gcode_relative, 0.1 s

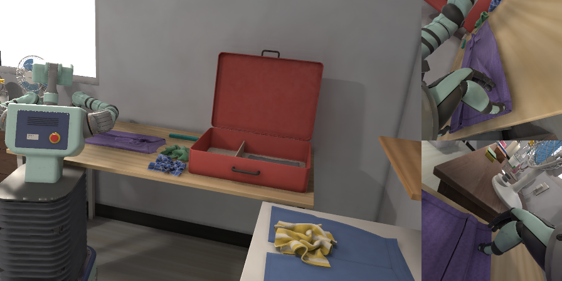R 681 79 28, 0 0 -100, 58 82 0, 39, tips 13 14 105, 18 65 105, 3 65 105. L 510 134 28, 0 0 -100, 1 100 0, 39, tips 13 -13 105, 18 -65 105, 3 -65 105. Base. Camera -1708 -602 748, 95 -9 -31, -7 -99 8

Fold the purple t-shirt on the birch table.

T1 G91 G1 X-0.4 Y0.4 Z-2.5 A0.0 B0.0 C0.0 S39.2
T2 G91 G1 X0.2 Y0.1 Z-2.6 A0.0 B0.0 C0.0 S39.2
